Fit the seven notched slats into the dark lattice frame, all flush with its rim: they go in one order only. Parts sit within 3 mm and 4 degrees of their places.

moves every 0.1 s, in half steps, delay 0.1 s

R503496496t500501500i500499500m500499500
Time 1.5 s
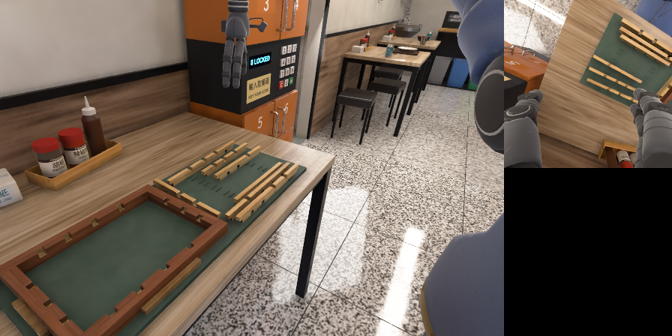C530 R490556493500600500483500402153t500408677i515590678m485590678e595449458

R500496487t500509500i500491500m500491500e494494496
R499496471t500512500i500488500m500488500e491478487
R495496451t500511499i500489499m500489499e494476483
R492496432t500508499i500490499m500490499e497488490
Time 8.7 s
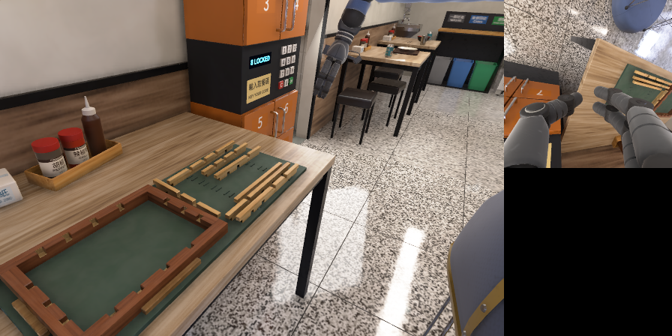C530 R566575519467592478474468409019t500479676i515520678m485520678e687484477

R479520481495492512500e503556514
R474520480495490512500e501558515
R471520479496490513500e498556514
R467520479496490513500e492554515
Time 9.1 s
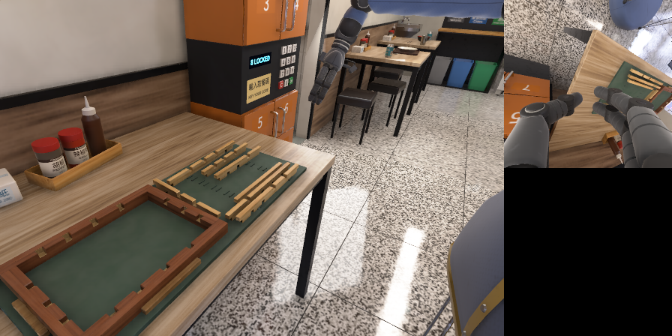C530 R560580515461588472484463409019t500479676i515520678m485520678e689495479

R464518478496488513500e490554516
R460518475496488513500e484556517
R457514473496488513500e486554516
R453512470497488513500e481550516
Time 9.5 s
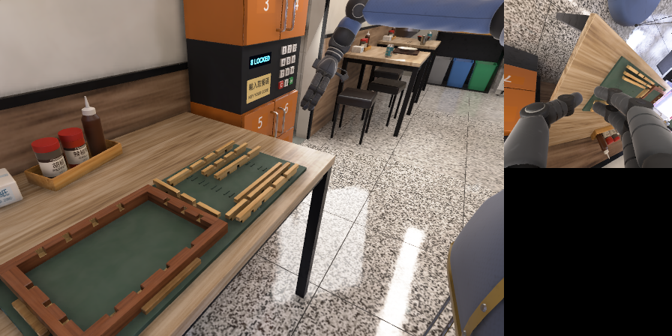C530 R552584511456583465495459409019t500479676i515520678m485520678e687506482

R451510469497488513500e475550517
R450508467497486513500e473548518
R447506466498486514500e470546515
R443504464498486514500
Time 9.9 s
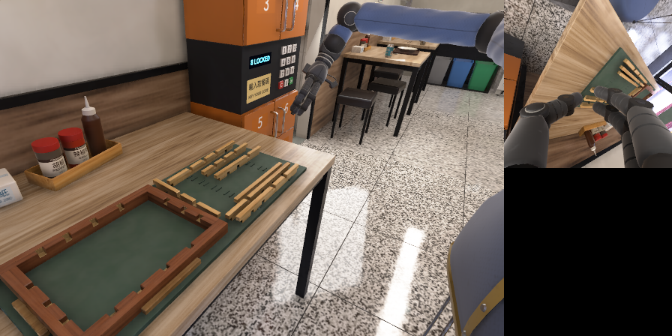C530 R542587504452578459507457410019t500479676i515520678m485520678e682516486

R441500463498484514500
R442498460498484514500
R439496459500484513500
R438490457500484513500
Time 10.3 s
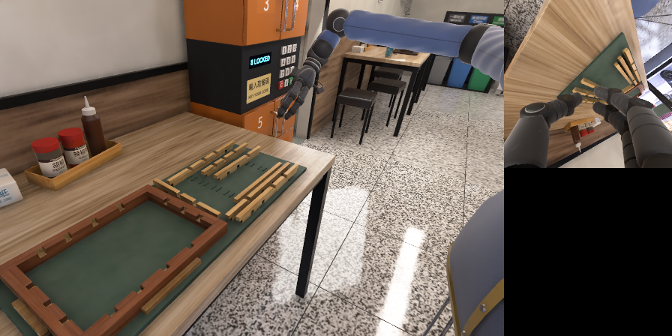C530 R529588497450572453522458412019t500479676i515520678m485520678e675525489

R437488456500484513500
R439488455500484513500
R439488455502482513500e450504516
R438486453503482510500e445494515
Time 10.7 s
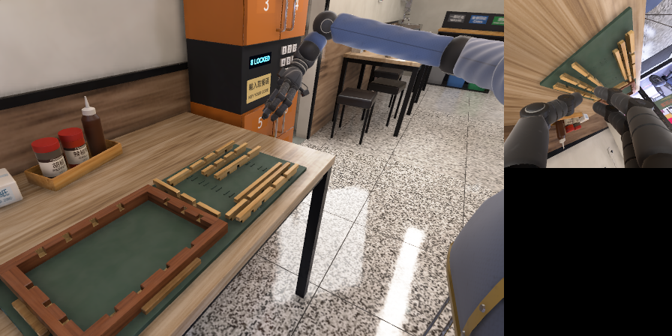C530 R516586488449568447536460415019t500479676i515520678m485520678e665534492

R433482449504480512500e440492515
R424486435504478512500e427502519
R427490436505478509500e425506516
R440494443505482506500e435502513
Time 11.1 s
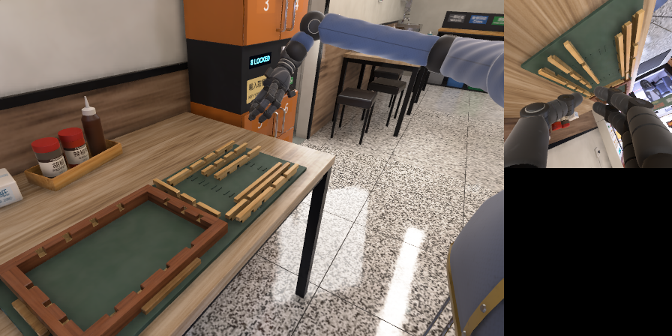C530 R505584478452566442548464420019t500479676i515520678m485520678e655534495

R456500453506484504500e443496511
R464504456507486501500e445496510
R467506456508486498500e445496506
R470510459508486498500e445494508
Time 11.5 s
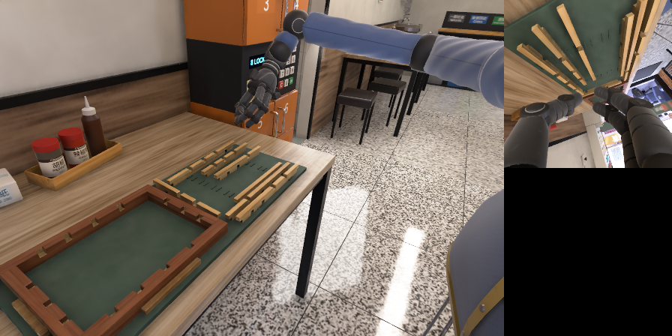C530 R495585469458568440557469424019t500479676i515520678m485520678e642534497

R472510463510486497500e446488505
R475510463509488495500e448482504
R478508466511488495500e448476504
R482510469511488495500e450480503
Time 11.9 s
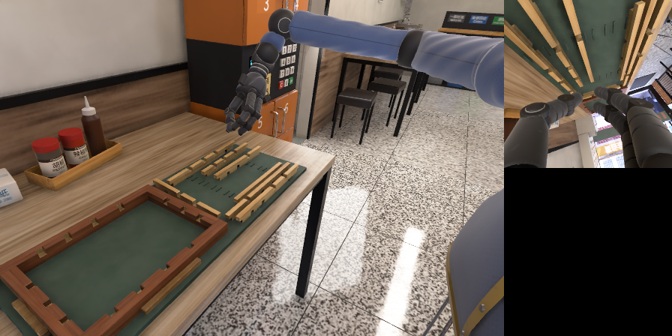C530 R490588461465572440564471428019t500479676i515520678m485520678e631531498

R483508471512488494500e447480502
R485506474512488494500e449476501
R486504476513486495500e452468502
R489504479513488495500e457470499
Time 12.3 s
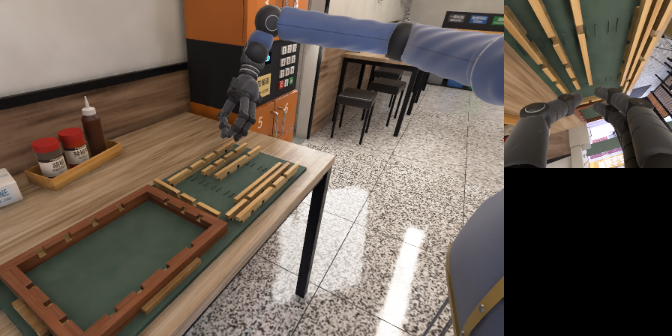C530 R486591456474578444569475432019t500479676i515520678m485520678e620526498

R490502480512488494500e453466497
R492500484512490494500e457468495
R492498488515490495500e459466494
R495496491515490495500e463462494
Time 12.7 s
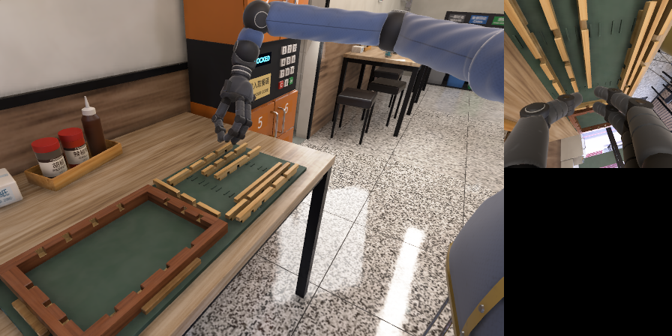C530 R484592453481584449574478436019t500479676i515520678m485520678e612519498

R495496491513490495500e462464492
R495496496513490495500e464462491
R497494499515492495500
R500494500515492495500e468460489
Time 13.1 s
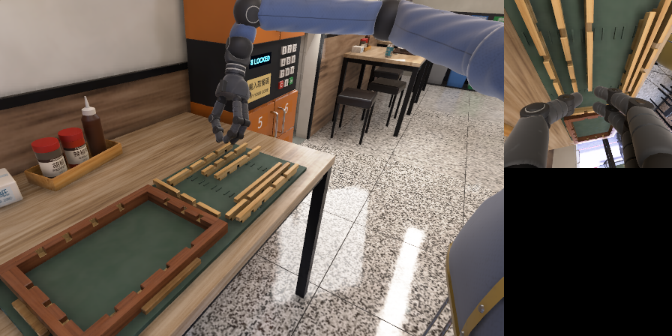C530 R483592452487589457578481440019t500479676i515520678m485520678e605511496

R501492502515492495500
R502488504513492495500e470460489
R503490505512494494500e474460489
R502488508513494495500e473458487
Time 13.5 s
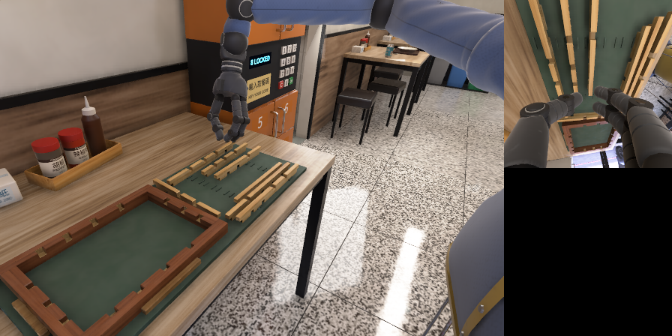C530 R483591453493593465580484442019t500479676i515520678m485520678e599503494

R503490510515494495500e476464488
R505486509513494495500e478468489
R505486509513494495500e481472489
R505486511512496496500e480468488
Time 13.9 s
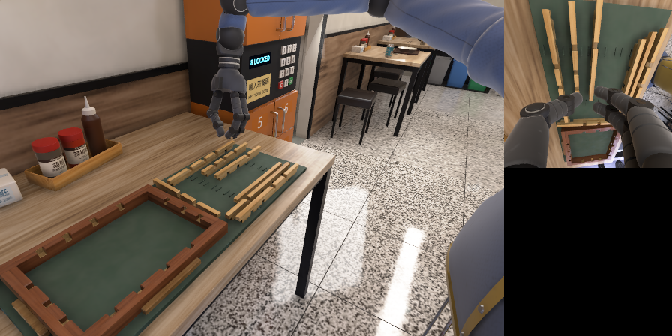C530 R484589456497596473582487444019t500479676i515520678m485520678e595495492

R505486511511496495500e482464487
R505484511512496496500e485468488
R505484511512496496500e486474489
R505484511512496496500e486476489
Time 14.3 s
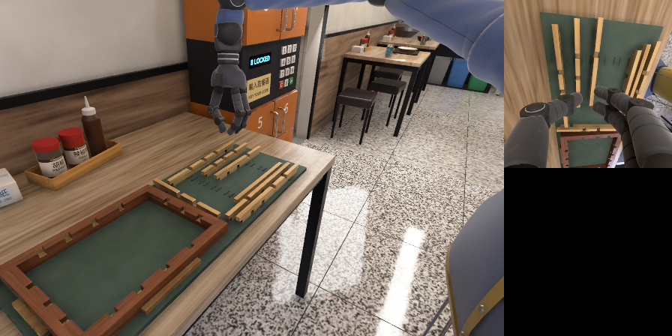C530 R485587459501598481583489446019t500479676i515520678m485520678e592488489

R505486511509498495500e486478489
R505486511509498495500e488480490
R505486511510498497500e490478489
R505486511508498498500e491480491
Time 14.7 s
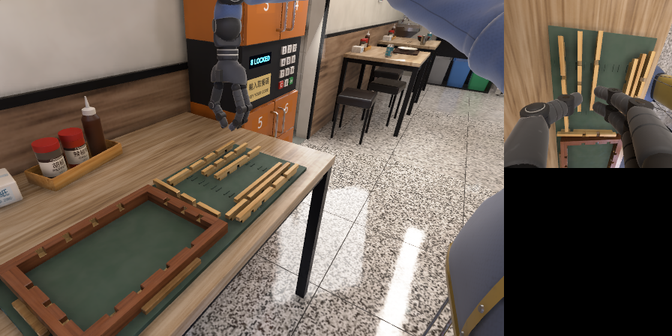C530 R486584462504599487584490447019t500479676i515520678m485520678e590482487

R505484509507498496500e491482491
R506488508507498496500e492484493
R505490506506498499500e495488494
R505488506506498499500e495490496
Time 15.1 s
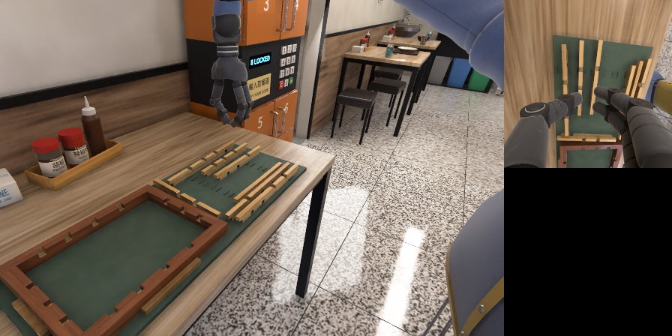C530 R487582465505600492585491448019t500479676i515520678m485520678e589478485

R505490504e493492495
R502490504504500498500
R501492502
R503494501
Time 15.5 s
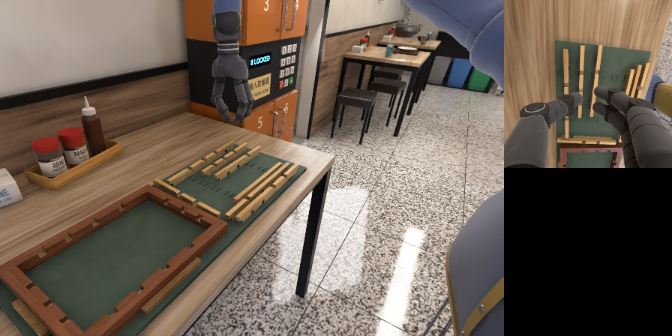C530 R487581466506600495585492448019t500479676i515520678m485520678e589475484

R502496499502498499500
R502496499
hold
hold
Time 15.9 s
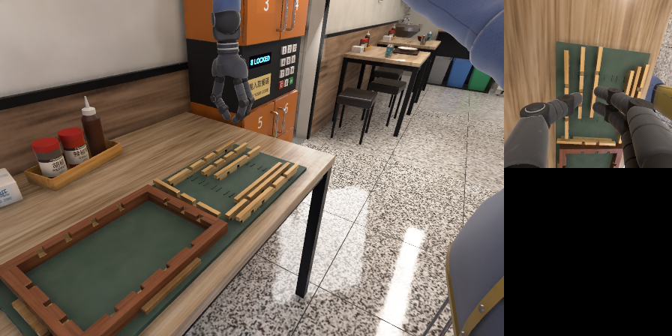C530 R488581467507600496585492449019t500479676i515520678m485520678e589475484

hold
hold
hold
R504496498
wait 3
R499510498e495500498
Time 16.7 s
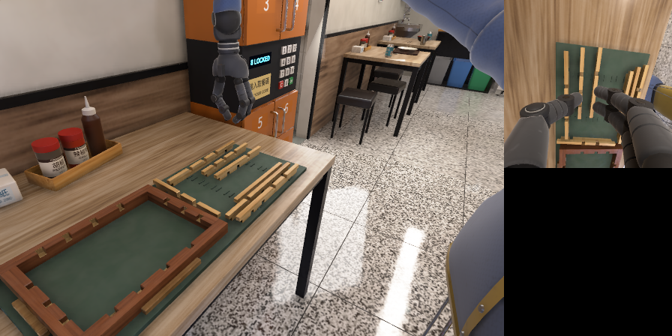C530 R488581467507600496585492448019t500479676i515520678m485520678e589475484

R498524496e491496496
R496544497e484498495
R495558498e482514500
R493568499501502502500e481532507
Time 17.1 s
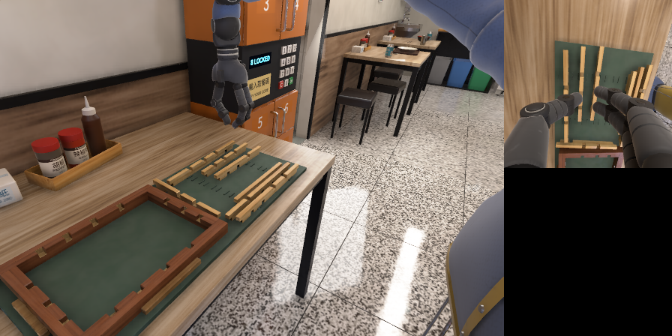C530 R487586467507600496585492449019t500479676i515520678m485520678e587473483

R492570497e479538508
R492566497e479538508
R494562496e481550512
R496546497e488546511
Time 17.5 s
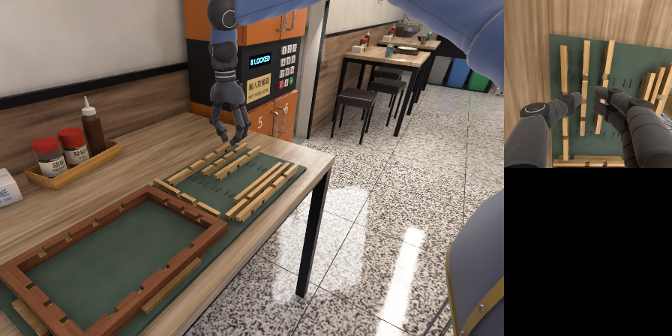C530 R485601467507600496585492448019t500479676i515520678m485520678e583479484

R499532498
R499522498
R501524497503500501500
R501518497
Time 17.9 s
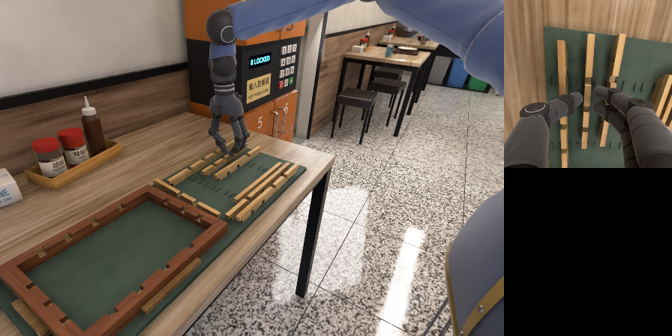C530 R485609467507600496585492448019t500479676i515520678m485520678e581486485

R501510497
hold
hold
hold
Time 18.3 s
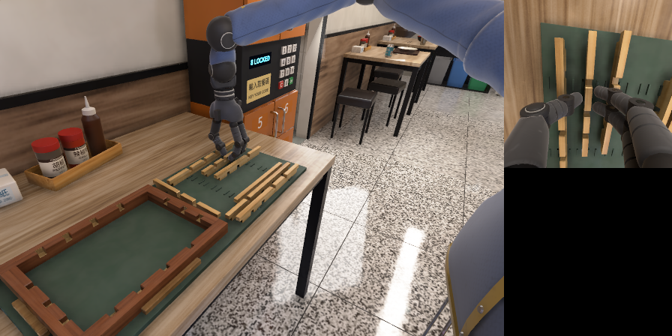C530 R485613467507600497585493448019t500479676i515520678m485520678e581487485

Rt500504500i500496500m500495500
hold
Rt500504500i500495500
Rt500504500i500495500m500495500
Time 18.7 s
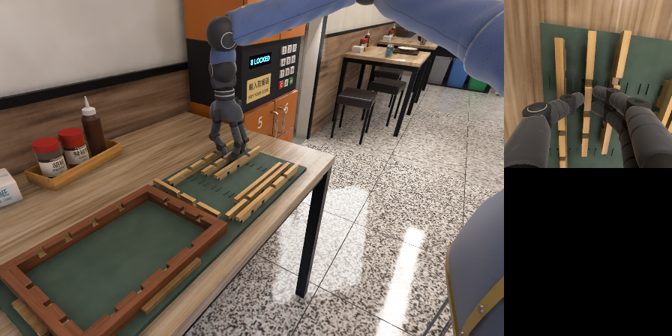C530 R485613467506600497585493448012t500482676i515516678m485516678e581487486

Rt500499500i500495500m500499500
Rt500505498i500497498m500496498
Rt500516493i500489495m500489495
Rt500526487i500483492m500482492
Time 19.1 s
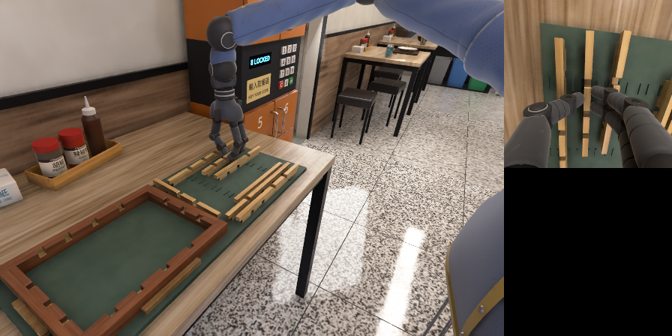C530 R485613467506600497585493448009t500483676i515514678m485514678e581487486

R501494497t500527486i500480491m500480491
R501488497m500479491
R501474497
R501456497
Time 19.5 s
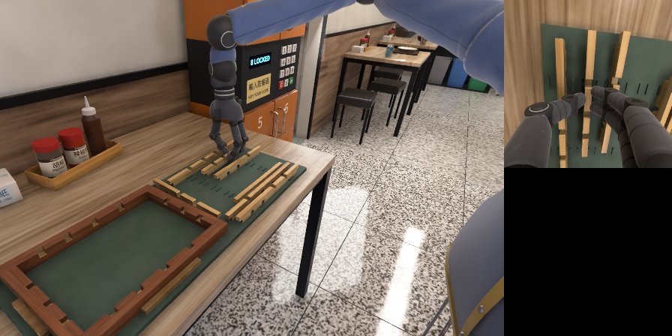C530 R485612467507600497585493448006t500485675i515514677m485514677e581487485

R500444496
R500440496
R493450481499494498500e490476489
R479466459499484498500e469478482
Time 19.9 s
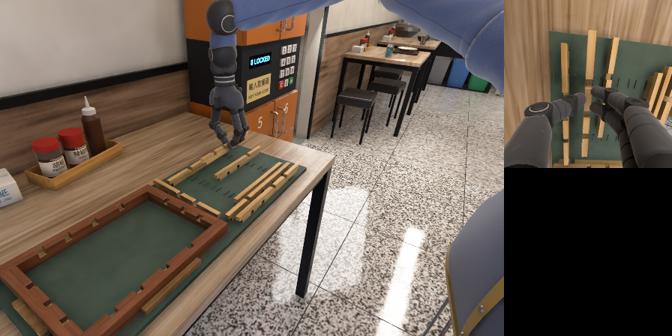C530 R485601467506600497585493448006t500485675i515514677m485514677e583483485

R462484430500474500500e444484474
R448494407502466499500e426486466
R442496390500458500500e413484457
R438496383500456500500e408486451
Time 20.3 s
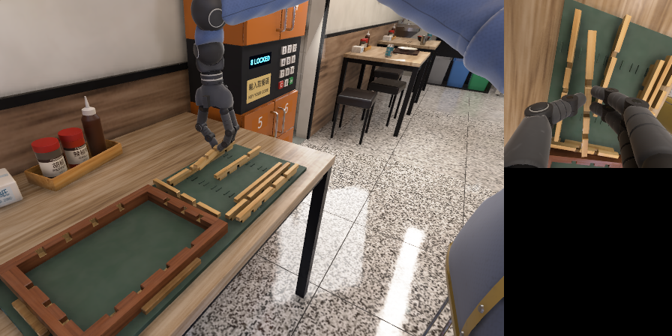C530 R476598451507600498594492467006t500485675i515514677m485514677e573478479

R439496385500456500500e410488447
R439496385500456500500e410490442
R439496385498456501500e413490439
R437496381498456501500e412490433
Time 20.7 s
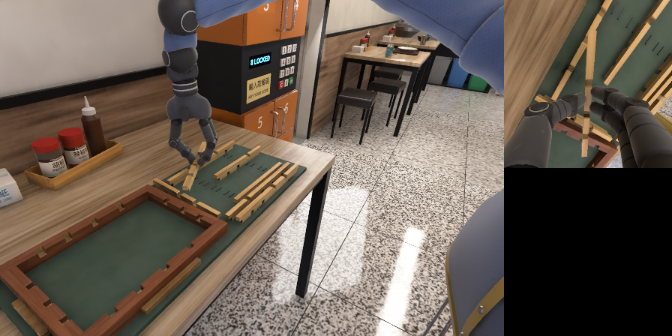C530 R463598427508600501600492498006t500485675i515514677m485514677e554474468

R437498381498456501500e415492429
R437498381501458502500e414494423
R437498381501458502500e418496418
R439496381498456501500e420496413
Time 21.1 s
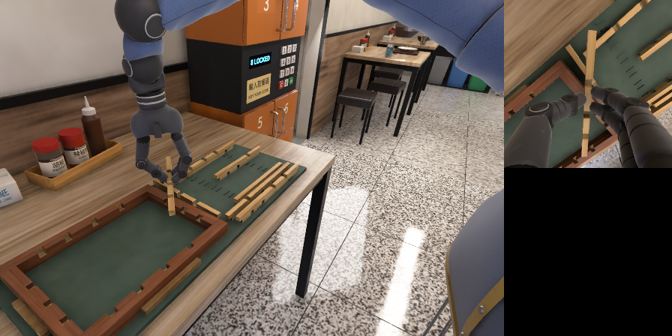C530 R450598402507600503595492529006t500485675i515514677m485514677e535471452

R440496382498456501500
R440496382499456503500
R438498379501456502500
R438498383500460500500
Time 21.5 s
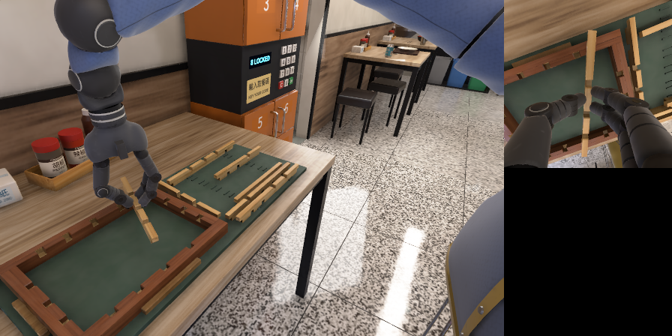C530 R437598378506600505581492558006t500485675i515514677m485514677e519469432

R442498386500462500500e440504396
R447498395499466503500e450502402
R455496406499472503500
R465498426499480503500
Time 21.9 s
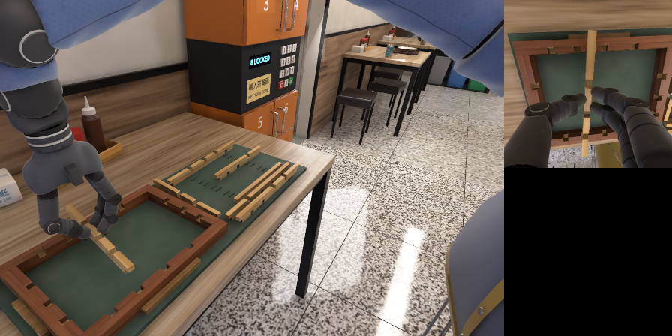C530 R425598354505600507563492578006t500485675i515514677m485514677e507469409

R474502444498486501500
R482506460500492500500
R490510476
R495512487
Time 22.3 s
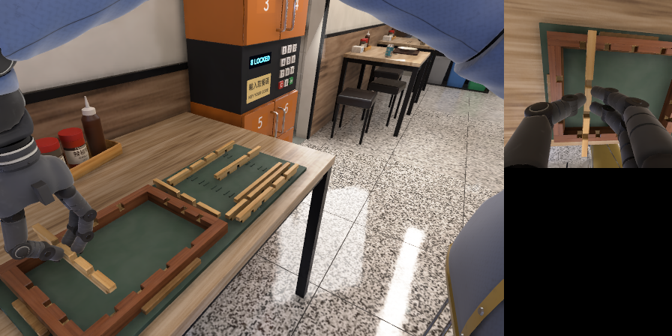C530 R420600344504600507555492583006t500485675i515514677m485514677e502471398

R497512495499500503500
R501512497
R502510499
R502506499
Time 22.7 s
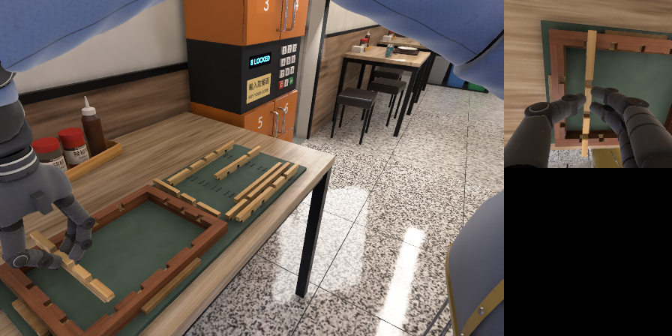C530 R420603343503600506555493583006t500485675i515514677m485514677e500473397

R501504497
hold
R501500497
hold
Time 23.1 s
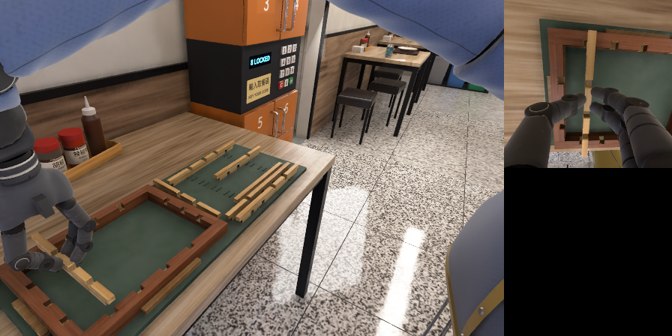C530 R420604343503600506555493583006t500485675i515514677m485514677e500474397

hold
hold
hold
R502498499
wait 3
R501498497
R500500496
R499502494t500525487i500479490m500479490
R500504491
R500504491502498499500
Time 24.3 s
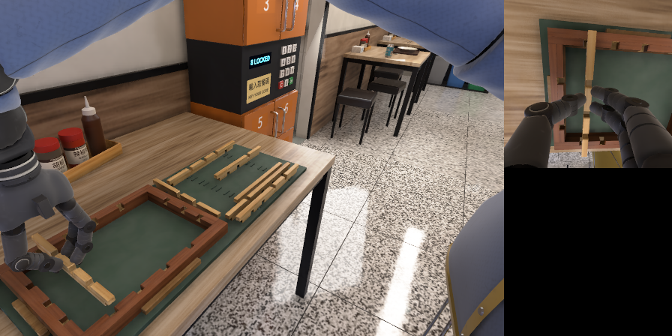C530 R419604343503600506555493583006t500485675i515514677m485514677e500474397

R501504493
R502508495504500503500
R502514499503500505500
R502514499503500505500
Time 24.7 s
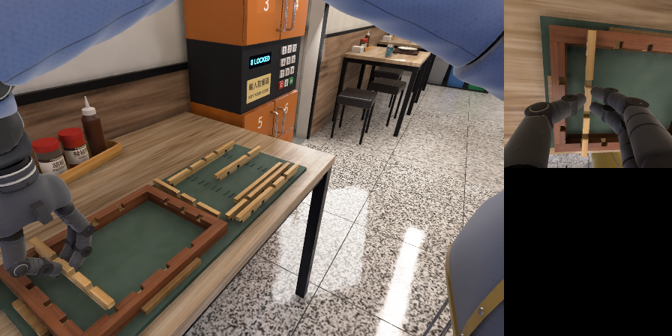C530 R419606342503600508555492583006t500485675i515513677m485514677e499475395

R502510499
R504506495
R506502495
R506500495
